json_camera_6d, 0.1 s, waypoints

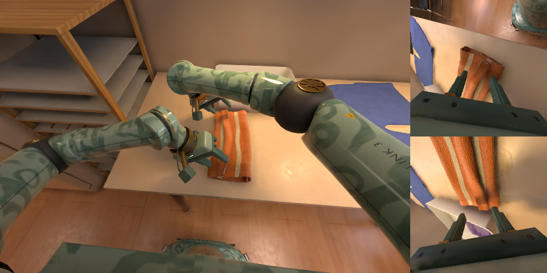R 60 -113 557, 57 23 79, -81 28 51, 59. L 33 73 435, 62 44 65, -78 33 53, 49. Base. Head 5 55. Camera 462, 0 -57 -82
{"right": {"position": [0.060, -0.113, 0.557], "rotation": [0.105, 0.932, -0.346, -0.812, 0.281, 0.512], "gripper": 0.059}, "left": {"position": [0.033, 0.073, 0.435], "rotation": [-0.018, 0.837, -0.547, -0.781, 0.329, 0.531], "gripper": 0.049}, "base": [0.000, 0.000, 0.000], "head": [0.089, 0.961]}

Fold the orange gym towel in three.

{"right": {"position": [0.060, -0.125, 0.540], "rotation": [0.093, 0.925, -0.368, -0.877, 0.251, 0.409], "gripper": 0.059}, "left": {"position": [0.033, 0.061, 0.425], "rotation": [-0.021, 0.836, -0.549, -0.832, 0.289, 0.473], "gripper": 0.044}, "base": [0.000, 0.000, 0.001], "head": [0.092, 0.958]}
